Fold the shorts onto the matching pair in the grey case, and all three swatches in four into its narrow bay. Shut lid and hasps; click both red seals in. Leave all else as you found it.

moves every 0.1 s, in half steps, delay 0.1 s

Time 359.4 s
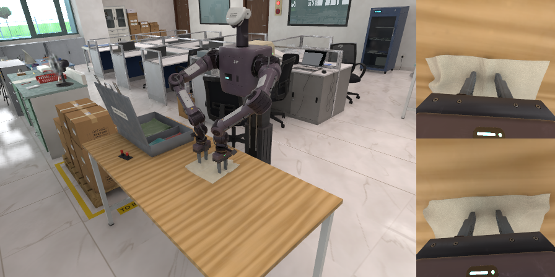C526 R479718614500600500574500568039e445603664 L507718584500600500426500432039e551601545

R501504503500500500495 L502504501500500500494
hold
L502506501
R501506503
hold
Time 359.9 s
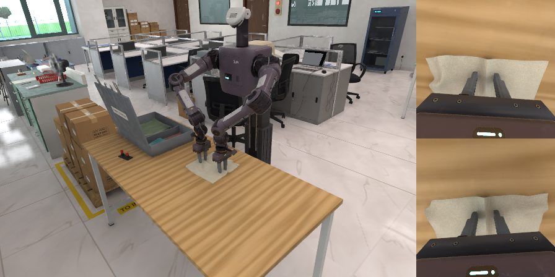C526 R479718614500600500574500568034e445603664 L507718584500600500426500432034e551601545

hold
R501504503499500502495 L504506502501500498495
hold
R499506502500500500500
hold
R501504503
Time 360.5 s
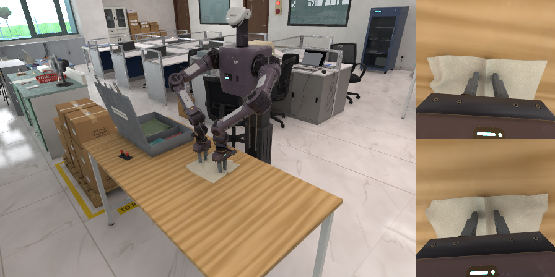C526 R479718614500600500574500568029e445603663 L507718584500600500426500432029e551601545

hold
R501504503500500500494 L504506502500500500494
hold
R499506502
hold
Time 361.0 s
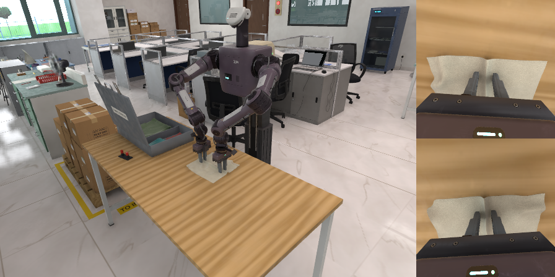C526 R479718614500600500574500568023e445603663 L507718584500600500426500432024e551601545

hold
R501504503
R501504503499500502496 L502506501501500498496
hold
hold
L504504502
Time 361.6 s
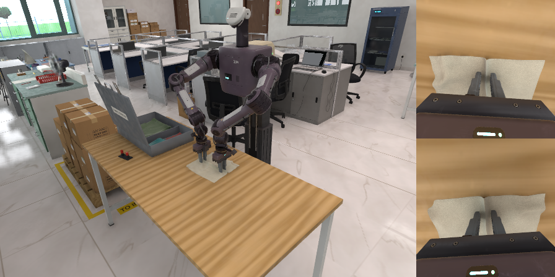C526 R479718614499600500574501568023e445603663 L507718584500600500426500432019e551601545

R499506502
R499506502500500500500 L502506501
R499504502500500500494 L502506501500500500494
hold
hold
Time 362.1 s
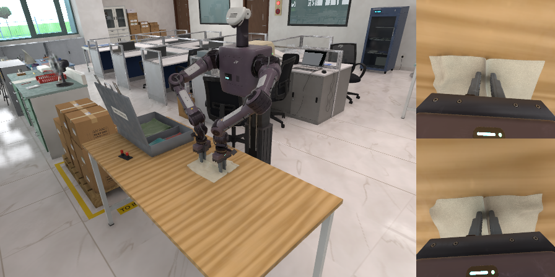C526 R479718614500600500573500568014e445603663 L507718584500600500426500432019e551601545

R498506504
hold
hold
hold
hold
R498506504500500500496 L504506502500500500496
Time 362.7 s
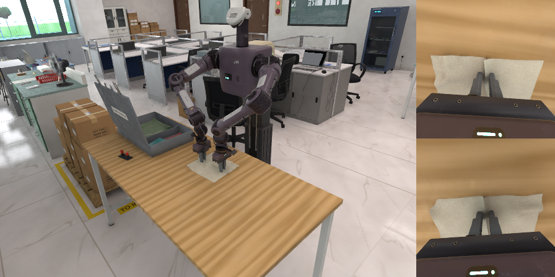C526 R479718614500600500573500568014e445603664 L507718584500600500426500432014e551601545

hold
R498506504499500502496
R500506504499500502505
hold
hold
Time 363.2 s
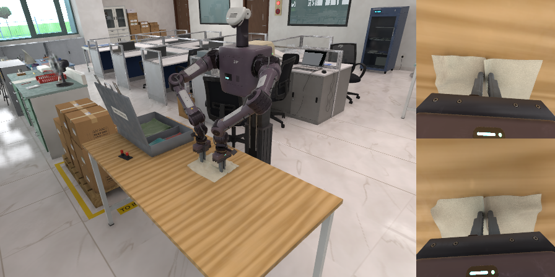C526 R479718614500600499573501568009e445603664 L507718584500600500426500432010e551601545

R499506502500500500504 L504506502501500498497
hold
hold
R499504502
L504506502500500500503
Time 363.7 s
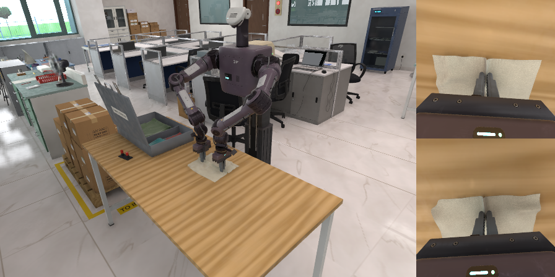C526 R479718614500600499573500568004e445603664 L507718584500600500426500432004e551601545

R499506502
R499506502500500500490 L504506502501500498495
hold
hold
hold
hold
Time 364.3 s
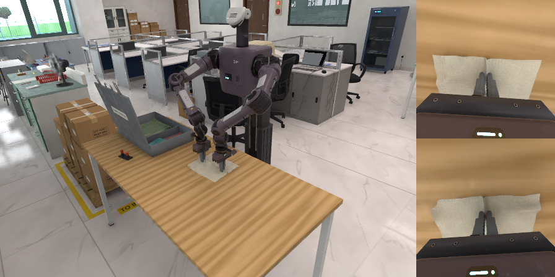C526 R479718614500600500574500568004e445603664 L507718584500600500426500432002e551601545

L504508502500500500500
hold
R499504502
L504506502
R499506502
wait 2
R498492504 L504494502
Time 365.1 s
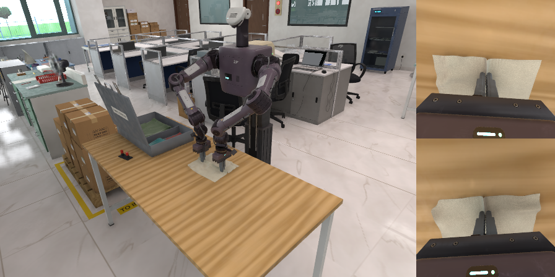C526 R479718614500600500574500568002e445603664 L507718584500600500426500432002e551601545

R498478504499502502500 L503480499500502500500
R501462503499504502500 L498462499500504500500
R501450503500504500500 L498450499500504500500
R499448502500506500500 L498448499500504500500
R499450502 L496450498500506500500
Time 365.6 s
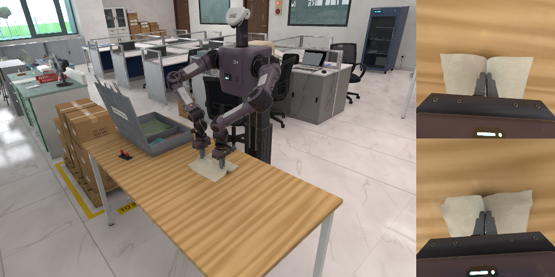C526 R478710615500600499575501566002e443599666 L507710583500600500425500434002e552597543

R496452500501504503500 L494452494
R495454497e494470499 L490454493e497470494
R492452494499502502500e494470499 L487452491497502501500
R485448490496500503500e492466502 L482450486495502504500
R481450485495500504500e491468504 L477450483495500504500
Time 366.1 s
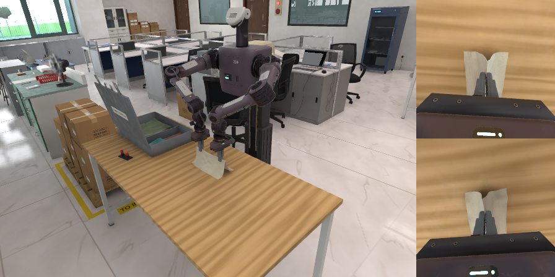C526 R477697613498600499577502564002e440592667 L504697581499600499423499436002e553589541

R478456482495500504500 L475456480496500503500
R475468480497500505500 L471466478497500505500
R472478476497500505500 L468480474497500505500
R466492471495500504500 L462492469495500504500
R457502466494500506500 L457502466494500506500
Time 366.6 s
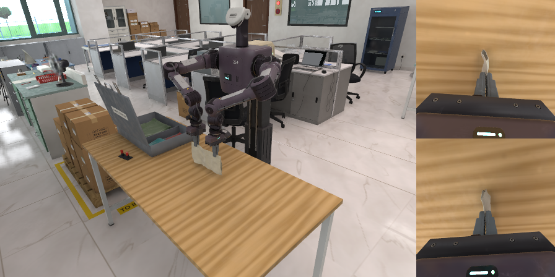C526 R470687608494600496577507564002e439585667 L497687575495600496423494436002e554583540

R458506469494500508500 L458506469494500508500
R466510475494500508500 L467510473494500508500
R487516491491500509500 L489516492493500510500
R510520507489500512500 L510522510489500512500e503506499
R526524523489500512500 L526524523488500514500e511510497
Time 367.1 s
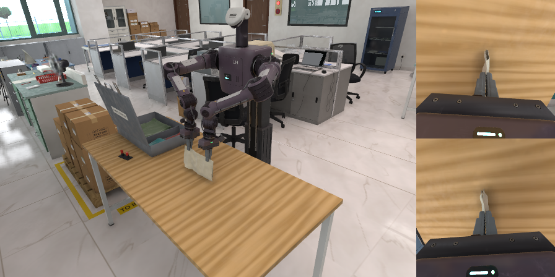C526 R461689600488599490576516563002e440586666 L488689567489599491424486437002e552585541

R534526529489500512500 L534524529489500512500
R533526531492500511500 L536526530493500510500
R534524529494500508500e505516496 L532522529494500508500
R533522527494500508500e507514490 L532522529494500508500
R532522529494500508500 L532520529494500508500
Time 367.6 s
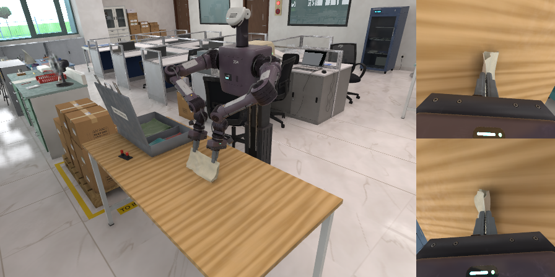C526 R469696607477596482574529561002e440591666 L496696574479596482426472439002e555589541

R532522529494500508500 L534522529494500508500
R532524529494500508500 L532524529494500508500
R531526528494500508500 L532526526494500508500
R530528525494500508500 L529526527493500510500
R527528526493500510500 L527528526493500510500e512534507
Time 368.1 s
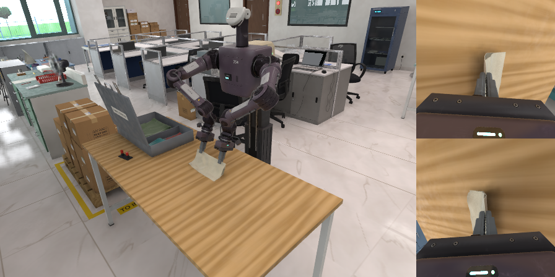C526 R478703614470592476571538559002e443598664 L505703581472593477428463441002e557595541

R528530524491500509500 L527530526494502508500e511530506
R528532524492500507500 L528530524494502508500e501526512
R526530523494500508500 L526530523493500510500e492522511
R521526520494500508500 L521526520494500508500
R515520515494500506513 L515518515494500506513
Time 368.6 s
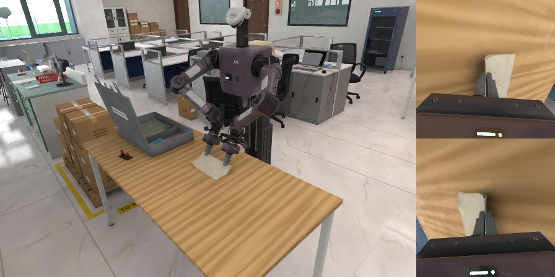C526 R485712620463588470568547556002e448607662 L512712588464589471432454444002e559603543

R509508509 L509508509
R505498507500500500528 L506500506500500500528
R504492505 L504492505500500500500
R504488505500500500531 L506488506500500500536
R508486506501500498500e497496501 L505486507502500496500
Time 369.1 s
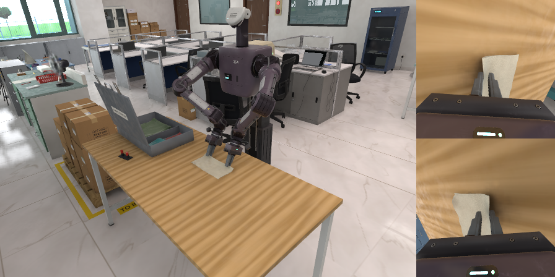C526 R488714622461586468567550555023e450611662 L515714590462587469433451445018e555604545

R509484509506500494500e495492502 L507484508506500494500
R508480506509500491500 L510480507509500491500
R506474506511500488500 L507472508511500488500
R506462506514500482500 L503462506513500484500
R503456506515500481500 L504456505514500482500
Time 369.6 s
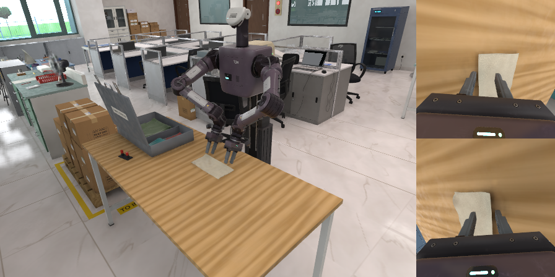C526 R489709624467591473570542558040e448609664 L516708591468591474430459442040e566605543

R502470505510500490500 L504470500509500487500
R501488503504500497500
R504498502
hold
R501500503 L501498503498502499503
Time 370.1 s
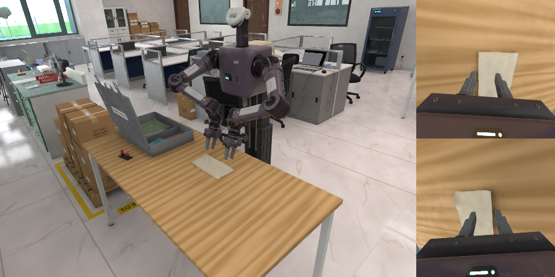C526 R490702624475595480573531561040e445605666 L517702591476595481426470439040e571606542

R497494505502500496500 L498492504499506497500
R491488509503500495500 L495486502501514494505
R485484510506500492500 L492480502503522490500
R482480513507502490500 L489476503504526488504
R483476516507500490500 L489474503505528487500
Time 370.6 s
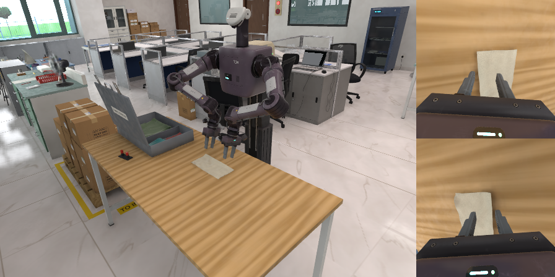C526 R488700626479596483574527561040e442602669 L516700591479596484419474447045e569605542

R482478517508500489500 L490474506505530487503
R483478516508500489500 L490476506504530488500
R482478517508500489500e486472527 L488480505504530488503
R482478517509500491500 L488482505505530487500
R482478517507500490500 L488484505505528487504
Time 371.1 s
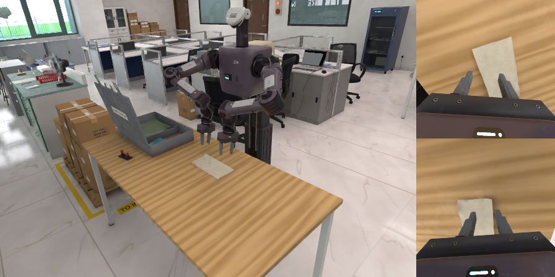C526 R483694630489599491577514563040e437595678 L513694592487599493405486471055e564600541

R481480519508500489500 L488488505505528487500
R479480518508502489500 L488490505504530488500
R479480518506502492500 L488492505503530490500
R481478519506500494500 L487496507502530492500e463480505
R479478518 L486500506500530496500e460474506
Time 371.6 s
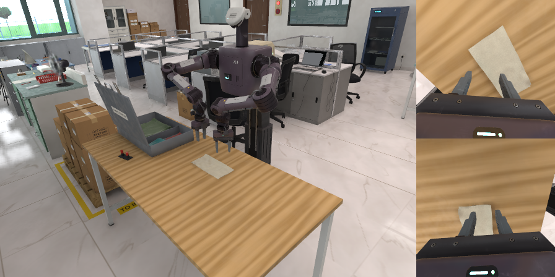C526 R477689634499600498578502563040e434590686 L509691593498600499400498499059e557597542

R478480520 L484500505500532500500e469478506
R478480520 L486500506500532500500
R478478520 L485498508500532500500
R478478520 L484500509500532500500
R475480521 L482500509500532500500
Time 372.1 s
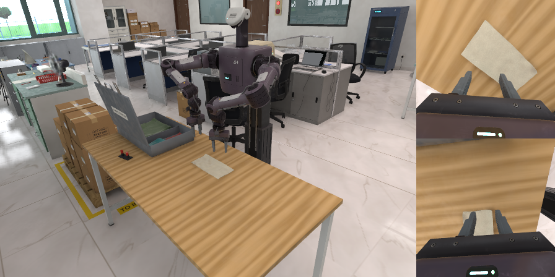C526 R471683639500600500578500563040e432586695 L505691595500600499404501529059e548593544

R477482522 L482502509500532500500
R475480521 L481502510500532500500
R474480523 L481502510500532500500
R476480524 L482504513500532500500
R476480524 L482506513499532502500
